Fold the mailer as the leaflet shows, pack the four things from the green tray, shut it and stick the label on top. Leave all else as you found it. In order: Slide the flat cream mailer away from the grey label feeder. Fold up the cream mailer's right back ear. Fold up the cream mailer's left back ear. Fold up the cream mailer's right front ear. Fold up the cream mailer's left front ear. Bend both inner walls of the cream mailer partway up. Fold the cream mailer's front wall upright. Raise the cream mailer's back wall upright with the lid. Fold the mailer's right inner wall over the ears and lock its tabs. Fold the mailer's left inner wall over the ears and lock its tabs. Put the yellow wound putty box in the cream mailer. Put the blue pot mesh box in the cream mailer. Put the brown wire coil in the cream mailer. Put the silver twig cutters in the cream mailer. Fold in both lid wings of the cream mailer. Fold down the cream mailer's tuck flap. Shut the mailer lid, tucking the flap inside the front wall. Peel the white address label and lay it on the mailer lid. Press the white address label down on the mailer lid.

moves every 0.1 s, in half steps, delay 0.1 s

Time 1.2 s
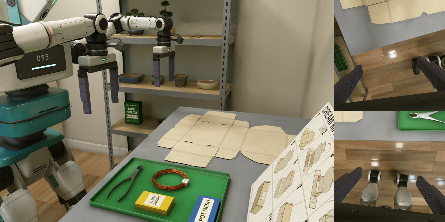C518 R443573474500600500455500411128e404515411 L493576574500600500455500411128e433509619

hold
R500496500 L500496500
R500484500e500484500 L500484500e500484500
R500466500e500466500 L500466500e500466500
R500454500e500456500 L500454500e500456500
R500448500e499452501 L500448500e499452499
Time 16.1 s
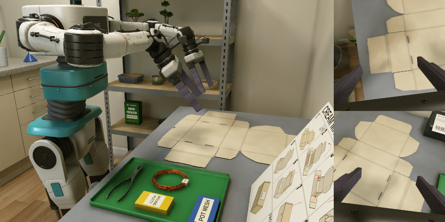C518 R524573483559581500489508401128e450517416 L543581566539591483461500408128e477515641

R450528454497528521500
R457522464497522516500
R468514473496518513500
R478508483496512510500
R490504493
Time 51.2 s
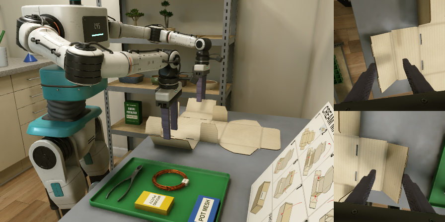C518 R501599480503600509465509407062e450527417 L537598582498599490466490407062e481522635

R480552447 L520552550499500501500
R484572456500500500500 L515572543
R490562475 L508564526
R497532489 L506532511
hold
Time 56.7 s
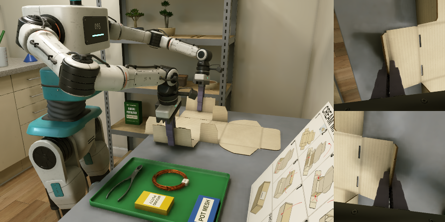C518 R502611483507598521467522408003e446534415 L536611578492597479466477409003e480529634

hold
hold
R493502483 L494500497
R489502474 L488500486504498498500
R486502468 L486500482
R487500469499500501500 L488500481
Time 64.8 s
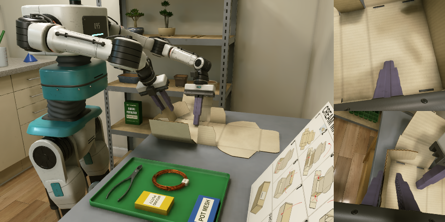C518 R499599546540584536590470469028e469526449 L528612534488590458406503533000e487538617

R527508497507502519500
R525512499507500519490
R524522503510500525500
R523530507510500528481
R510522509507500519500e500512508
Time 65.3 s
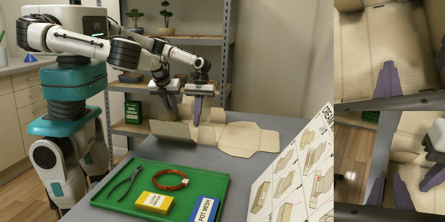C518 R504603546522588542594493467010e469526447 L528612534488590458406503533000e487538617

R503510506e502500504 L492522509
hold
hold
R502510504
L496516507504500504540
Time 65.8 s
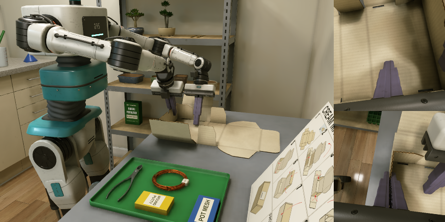C518 R504604547517588544594498467002e469526448 L528612534488590458406503533000e487538617

L512492505513500501540
L530466506522500496540
L551458500526500492540
L555474501528500490540
L558490504528500490540
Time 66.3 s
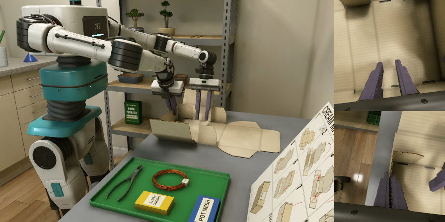C518 R504604548518588544594498467002e469527449 L534607535490595471406501533029e491533610

L560494505528500490540
L560494505529500489522
L555494504528500490500
L534496504517500493500
L513498501
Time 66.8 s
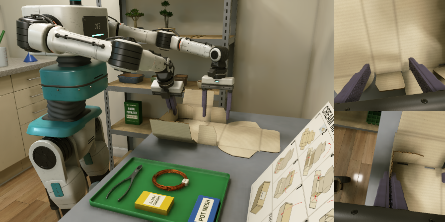C518 R504604548518588544594498467002e469526449 L550604536499600498406500534090e495527588

L503502503
hold
hold
hold
R499514499 L513506536e502496518
R499518499 L520508564e502494540
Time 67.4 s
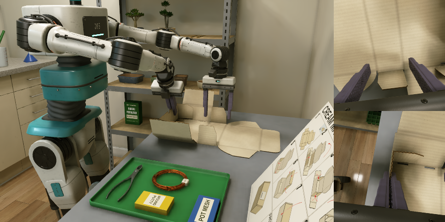C518 R504604548518588544594498467002e469526449 L551604536500600499406501534090e495526586

R499520499 L504506555500500500500
L480506525
L476500511
L478496510
L476488511
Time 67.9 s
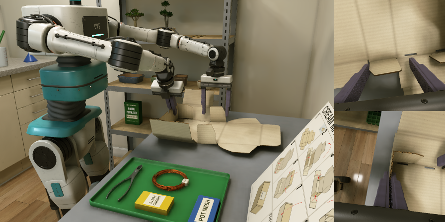C518 R504604548518588544594498467003e469527449 L550605546502600499406502534092e495525597

L472484513
L468480512
L461482513
L456486516
L451490521
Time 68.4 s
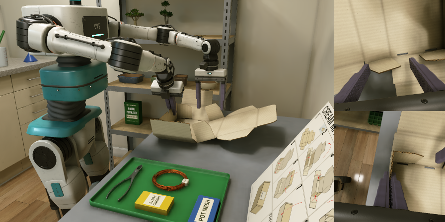C518 R503604548517588545595498468003e469527449 L545599548503600498406504534092e494522606

L449498521
L447504520503500508488
L450512520
L457520518503502508485
L461526516
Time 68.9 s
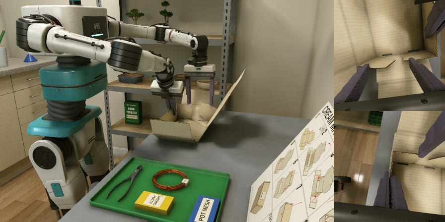C518 R503604548517588545595498468002e469527449 L532595553504600498406504534091e491521617

L467530513503500508473
L479528505
L490524496
R503514497 L490524496
R504512496499502501525 Le501502496
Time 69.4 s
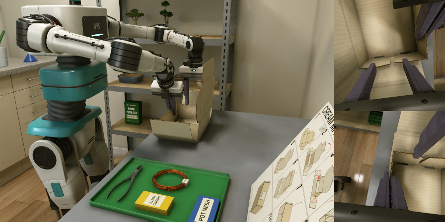C518 R504604548517588545595498468002e469527449 L528596553502600499406503534062e490522620

R504510496
L493524502
hold
hold
hold
hold
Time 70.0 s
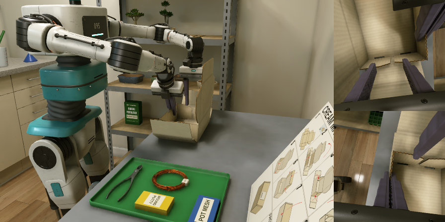C518 R504604548517588545595499468005e469527449 L528596553502600499406502534062e490521619

hold
R499496499
R497462489
R494428473500502500500
R484428456500508503500
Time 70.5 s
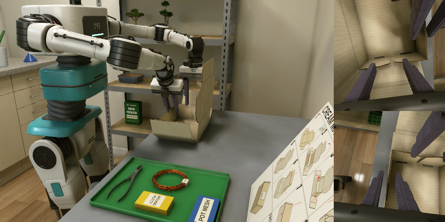C518 R503599546517588545594498467027e469525447 L528596553502600499406502534062e490521619

R471448439503516508500
R459472426506526511500e462482420
R452492416506532514500e450490412
R447500412508534515500e440496414
R447502412508534515500
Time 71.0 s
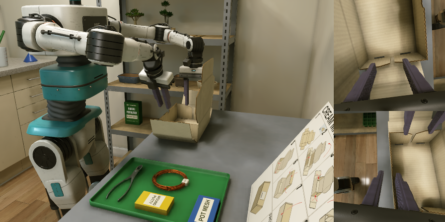C518 R493589527520587544585508447027e460518428 L528596553502600499406502534062e490521619

R449504413507532517500
R453506415507532517500
R462508420508534515500
R468512425508534515500
R474516431507534517500
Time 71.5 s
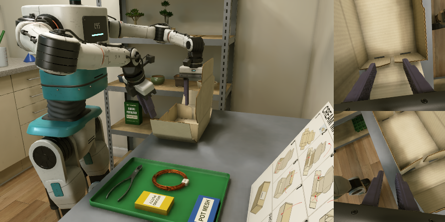C518 R481590505522587545564521427027e439519407 L528596553502600499406502534062e490521619

R478518432507534517500
R480518433508534515500
R481518434508534515500
R491518435508534515500
R501520439506532514508
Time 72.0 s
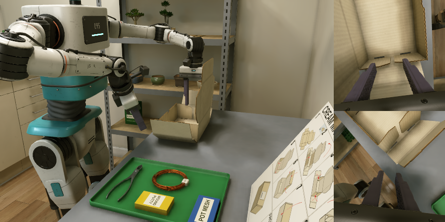C518 R474594487524587544534535412027e417520396 L528596553502600499406502534062e490521619

R518522444506532514500e471490493
R536524449508534515500
R557526455508534515500
R573530461508534515500
R587530463506534514500
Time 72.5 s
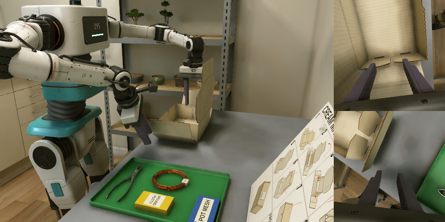C518 R481600472526587542500544410035e410519395 L528596553502600499406502534062e490521619

R585526466505532512500
R553516480503520508500
R519506493
hold
hold
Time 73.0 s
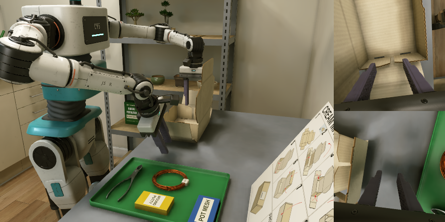C518 R497605465527587541476547415035e420522398 L528596553502600499406502534062e490521619

R516494536500498500504
R532484572500494500509
R538464586e572490530
R532448581500500500512
R527438578500500500500
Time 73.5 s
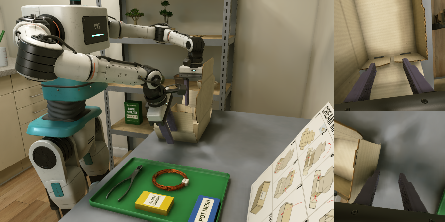C518 R503599479526587541478547414053e430522402 L528596553502600499406502534062e490521619

R526440575
R525466565
R520500556500500500500
R515530540499500501500
R510546528494500500496
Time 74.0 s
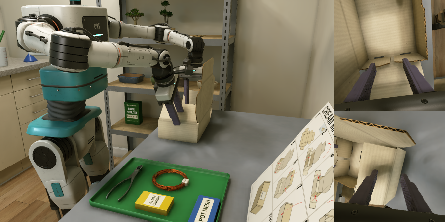C518 R509591497526588540478546414054e444519411 L528596553502600499406502534062e490521619

R504548514483502495500
R499544507471504490491e537496536
R497538503465506488500
R494532500464508489497
R494528500464510489500
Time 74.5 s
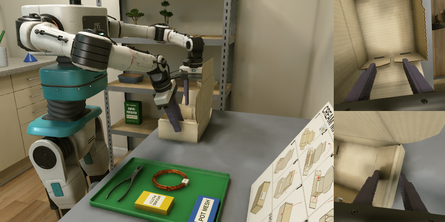C518 R509600500533592523478531408046e454520420 L528596553502600499406502534062e490521619

R493524502463512491500
R492522503464512492500
R493520502467512489496
R494522500475508483500e527512560
R494524500486504479492e515514537
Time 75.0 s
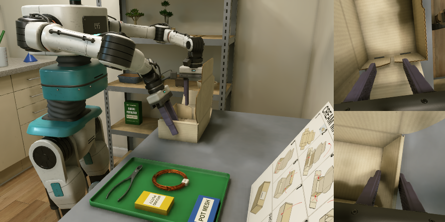C518 R507607501545589487469502405039e465523438 L528596553502600499406502534062e490521619

R494520497493500483500e504518517
R496512496497498489490
R500504492498500496488
R500500492500500500490
R498498490499500501490
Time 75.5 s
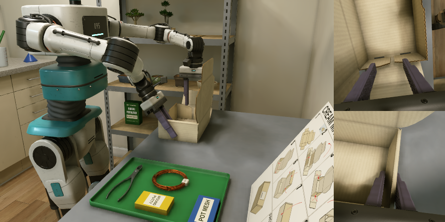C518 R505610499554582482468500405014e467526442 L528596553502600499406502534062e490521619

R498496493500500500494
hold
R500500494499500501500
hold
R501500496500500500495
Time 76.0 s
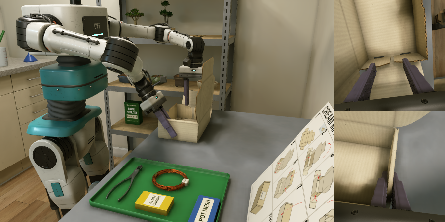C518 R505609499555582482469500405009e467525441 L528596553502600499406502534062e490521619

hold
hold
R500502497
R500506497
hold
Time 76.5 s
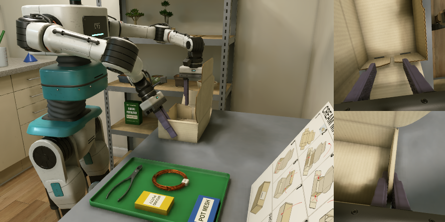C518 R505610498554582482468500405008e467526442 L527596553502600499406502534062e490521619

hold
L489484501502496504460
L481450497500488506460
L481448480497478506460
L474474472496470510460
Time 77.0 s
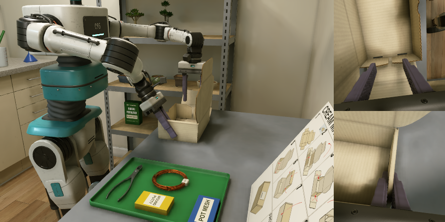C518 R505610498555582482469500405008e466526441 L525590552499600498404500528050e490519620

L474490466495464512461
L476492464493462510500
L477494463493464510500
L477496463495464512500e506498484
L481496461495464512500
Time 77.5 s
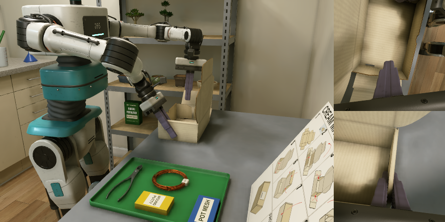C518 R505610498555582482469500405008e466526441 L518587543491599492401490495000e491520617

L485496460495464512500
L488498460495464512500
L489500458493464510500
L491500457495464509500
L492500458496464510500
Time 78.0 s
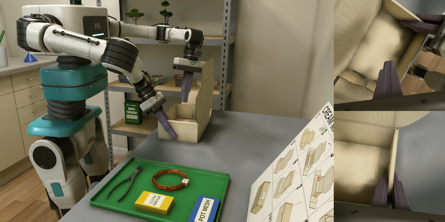C518 R505610498555582482468500405008e466526441 L514586532485597483410479462000e492521612

L494500456493464510500
L494502456493464510500
L492500455493464510500
L492500455495464512500
L494500456496464510500e502500489
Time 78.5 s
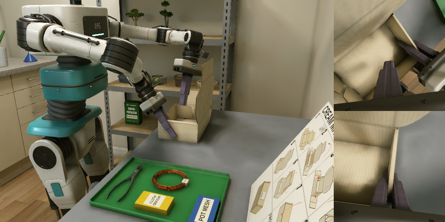C518 R505610498555582482468500405008e466526441 L512586520483595472430469436000e493523608

L494502456495464509500
L495504452493464510500
L499510445493464510500
L504522430495464512500
L506532422495468509500
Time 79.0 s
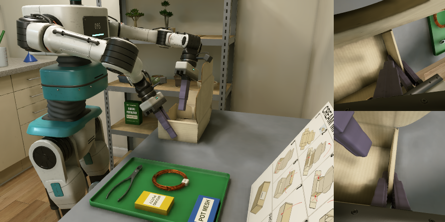C518 R505610498555582482468500405008e466526441 L511587506485591462459460418000e494526603

L504536447496480504500
L502536483
L500540506
L498544511500500500500
L498546511e496512504
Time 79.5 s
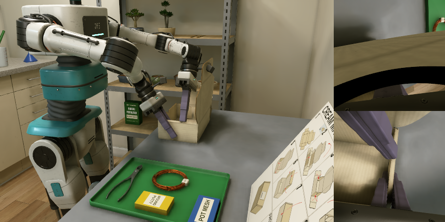C518 R505610498555582482469500405008e466526441 L512594497487589457471455415000e494531595

hold
L498546511
hold
R501502501501500501506
R501504501
R501506501
L496550513
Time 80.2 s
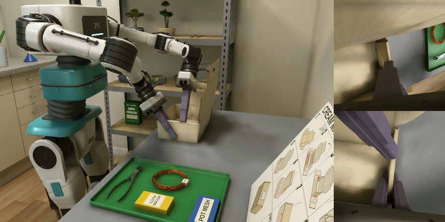C518 R505610498555582482468500405008e466526441 L512594497486589456472453416000e494531596

L496554513
hold
hold
hold
hold
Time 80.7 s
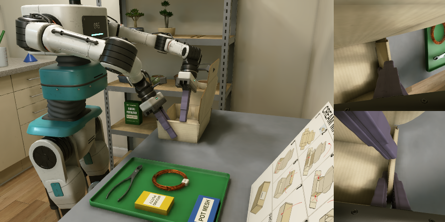C518 R505610498555582482468500405009e466526441 L512595497486588455472453416000e493532597

hold
R501506501501500501490
R501508501
L496554513
hold
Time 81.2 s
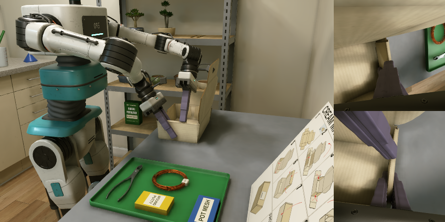C518 R505610498555582482468500405009e466526441 L512595497486588455472453416000e493532597

hold
R501510501501500501507
R501512501
L496556513
hold
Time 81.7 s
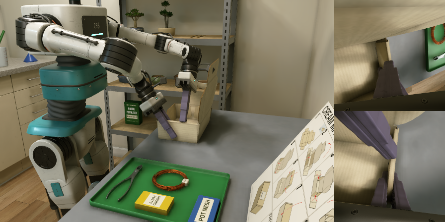C518 R505610498555582482468500405009e466526441 L512595497486588455472453416000e493532597

L496556513
R503510500500500500507 L496556513
hold
hold
R503508500501500501500
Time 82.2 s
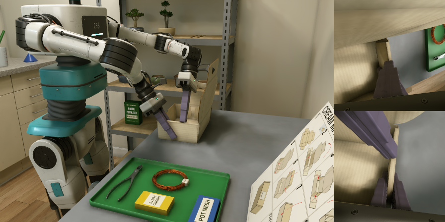C518 R505611498555582482469500405009e466527441 L512595497486588455472453416000e493532597

hold
hold
R503506500
R503506500500500500490 L496552513
L498520509
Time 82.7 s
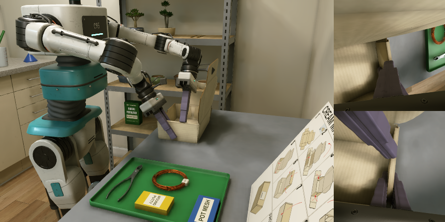C518 R505611498554582482468500405009e466527441 L512595497486588455472453416000e493532597

R501504499 L500476506
L509454529507502495500
L520446561498502493500
R501502499500500500500 L526466591495500493500e489478587
L528476598495500493500
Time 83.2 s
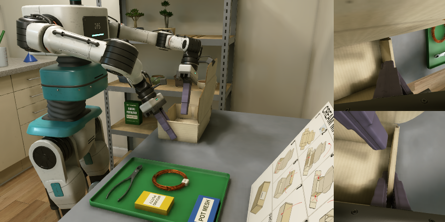C518 R505611498554582482469500405009e466527441 L514588504488590458471456415000e494528602

L528480598495500493500
L528482598497502494500
L528482598496502496500
L528482598494500495500
L528484598497500494500e460486569
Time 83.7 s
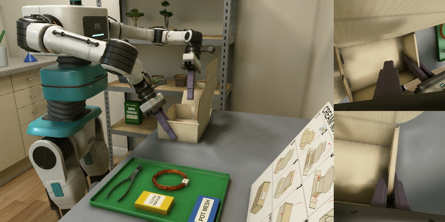C518 R505611498554582482469500405009e466527441 L520582528493589454468455417000e486525626

L528488598498500496500
L529492599
L531498600499500499500
L532502599
L529506599
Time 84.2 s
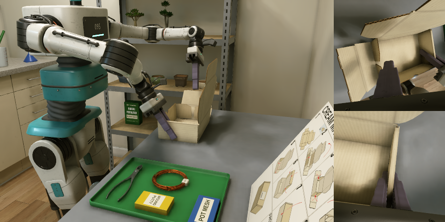C518 R505611498554582482469500405009e466527441 L529578558497587451466453419000e475523642

L529506599e477492522
L530508598500500500536e487490515
L529526591
L525552577
L518578551503500500500
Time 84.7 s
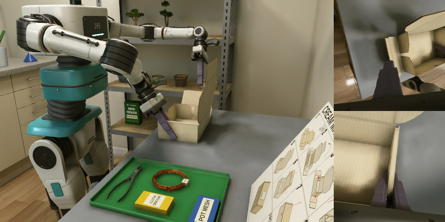C518 R505611498554582482469500405009e466527441 L537581585497587450466452419007e470522647

L511594524
L499592486
L488578457
L488548460
R500502500
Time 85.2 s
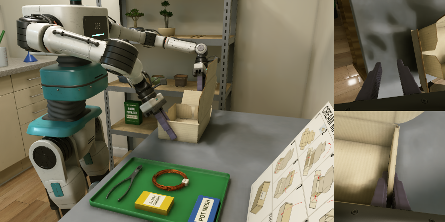C518 R505611498554582482469500405009e466527441 L538603587497587451466453419036e471530644

hold
hold
L488492462500500500504
L475482423500500500509e504490498
L472464412
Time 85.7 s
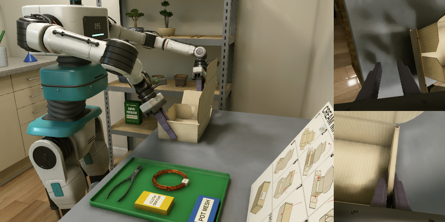C518 R505611498554582482469500405009e466527441 L537605582497587451466453419036e471531644

L473446419500500500515
L475436423
L475438426
L478466435
L483500444
